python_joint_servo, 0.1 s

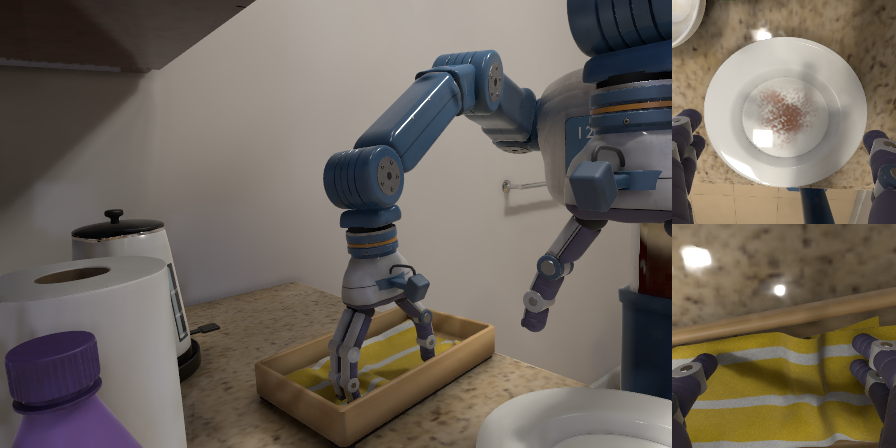R joints 108 -18 46 10 -64 14, 660 -37 45, -7 5 -100, 100 -3 -7, 110, tips 0 -64 145, 12 63 147, -12 63 147. L joints 129 0 67 0 -61 90, 659 225 162, 0 0 -100, 0 -100 0, 126, tips 0 75 145, 12 -74 147, -12 -74 147. Torso joints 790. Camera 1006 357 302, -57 -81 -14, -81 58 -6
right.servo_j([1.883, -0.317, 0.797, 0.176, -1.113, 0.250])
right.gripper.move(0.110)
right.move_thumb(0.000, -0.064, 0.145)
right.move_index(0.012, 0.063, 0.147)
right.move_middle(-0.012, 0.063, 0.147)
left.servo_j([2.250, 0.000, 1.164, 0.000, -1.070, 1.570])
left.gripper.move(0.126)
left.move_thumb(0.000, 0.075, 0.145)
left.move_index(0.012, -0.074, 0.147)
left.move_middle(-0.012, -0.074, 0.147)
torso.move(0.790)

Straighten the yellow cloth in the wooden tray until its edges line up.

right.servo_j([1.843, -0.313, 0.719, 0.145, -1.156, 0.281])
right.gripper.move(0.111)
right.move_thumb(0.000, -0.065, 0.145)
right.move_middle(-0.012, 0.064, 0.147)
left.servo_j([2.248, 0.000, 1.160, 0.000, -1.072, 1.570])
